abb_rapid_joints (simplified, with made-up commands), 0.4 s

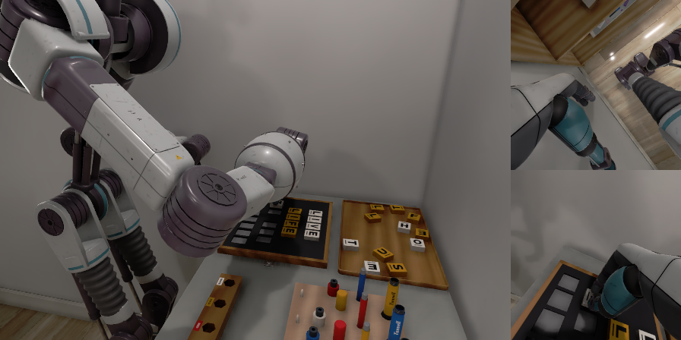R joints 68 21 -85 106 68 -54 -4, 442 206 868, -15 2 -99, 7 100 1, 2, tips 20 41 153, 24 70 155, 9 55 79. L joints -31 6 0 140 0 -110 0, 61 233 768, -77 10 -63, -63 -2 78, 119, tips 21 14 152, 30 -130 154, 6 -130 154. Torso joints 542. Base. Camera 603 -848 1374, -20 91 -36, 98 22 1
T_ROB_R: MoveAbsJ [68.2,21.1,-85.1,105.9,67.8,-53.9,-3.5], v10, fine, tool0;
T_ROB_R: g_MoveTo 1.7;
T_ROB_R: Set_thumb [20.4,40.5,153.4];
T_ROB_R: Set_index [24.3,69.8,155.2];
T_ROB_R: Set_middle [9.0,55.5,78.8];
T_ROB_L: MoveAbsJ [-31.4,6.3,0.0,140.3,0.2,-110.0,0.5], v10, fine, tool0;
T_ROB_L: g_MoveTo 119.0;
T_ROB_L: Set_thumb [21.4,13.5,151.9];
T_ROB_L: Set_index [29.9,-129.6,153.6];
T_ROB_L: Set_middle [5.8,-130.1,154.5];
Set_torso [541.8];
Set_base [0.0,0.0,0.0];

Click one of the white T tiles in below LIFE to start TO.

T_ROB_R: MoveAbsJ [67.4,20.7,-85.5,104.4,67.4,-53.1,-4.6], v30, fine, tool0;
T_ROB_R: g_MoveTo 0.0;
T_ROB_R: Set_thumb [23.3,58.8,147.8];
T_ROB_R: Set_index [27.2,52.9,148.7];
T_ROB_R: Set_middle [9.0,55.5,78.7];
T_ROB_L: MoveAbsJ [-31.2,6.3,0.2,140.2,0.4,-110.1,0.4], v10, fine, tool0;
T_ROB_L: Set_thumb [21.3,13.5,151.9];
